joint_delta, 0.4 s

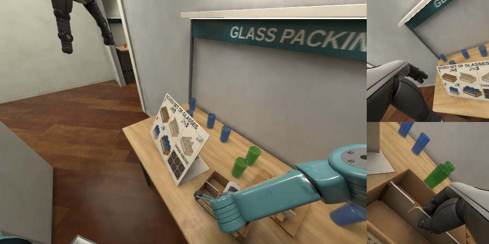R joints 86 10 -126 116 -141 93 -33, 372 -80 55, 5 -1 -100, 90 -43 5, 0, tips 15 38 125, 21 53 126, 4 53 126. L joints 121 58 -57 100 89 -115 40, 397 329 573, 0 0 -100, -100 0 0, 96, tips 15 12 123, 21 -106 124, 4 -106 125. Torso joints 399. Base. Camera 122 24 618, 75 22 -62, 28 -96 0

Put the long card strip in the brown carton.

R499499499499499499501511t500493500i500508500m500509500
